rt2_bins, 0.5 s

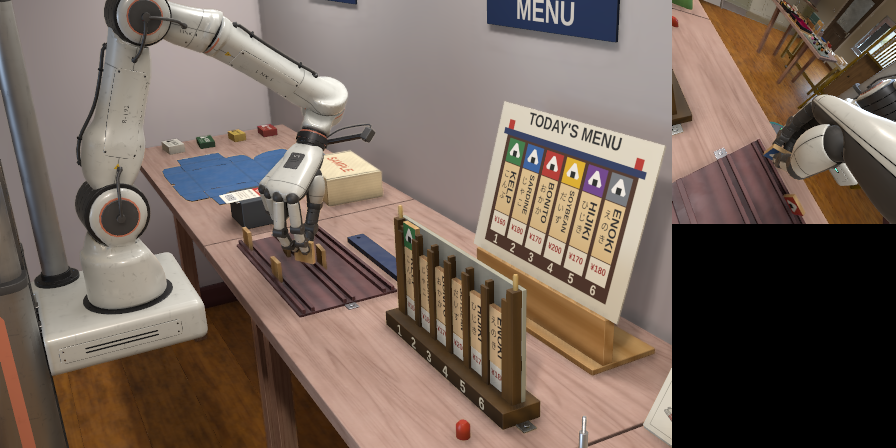R 412 -49 128, -1 1 -100, -85 -53 0, 5, tips 21 53 176, 33 78 178, 9 80 178, -14 58 81, -31 59 74. Base. Camera -73 -1465 732, 34 87 -36, 92 -39 -8

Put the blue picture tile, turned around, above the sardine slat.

0 142 99 152 128 128 202 255 128 128 128 128 128 128 128 128 128 128 130 127 128 129 127 128 128 128
